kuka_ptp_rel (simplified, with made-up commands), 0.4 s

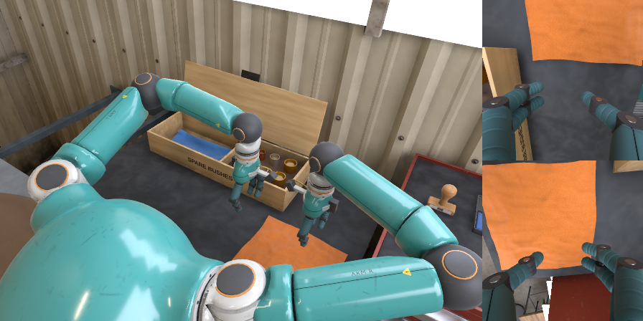R joints 118 89 -72 128 107 -90 68, 413 -237 117, 3 0 -100, 100 -3 3, 54, tips 0 -36 146, 12 35 146, -12 35 146. L joints 134 39 -80 104 -74 86 -89, 419 -43 117, 3 -1 -100, -100 4 -3, 54, tips 0 36 145, 12 -35 147, -12 -35 147. Torso joints 356. Base. Camera -169 -389 789, 67 41 -62, 54 -84 2

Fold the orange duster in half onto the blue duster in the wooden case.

R: PTP_REL {A1 -4.68, A2 10.60, A3 -0.84, A4 5.67, A5 -1.00, A6 4.08, A7 -6.66}
R: GRIP(54.3)
L: PTP_REL {A1 0.91, A2 -8.23, A3 -1.78, A4 -1.78, A5 -0.44, A6 -2.94, A7 6.74}
L: GRIP(53.9)
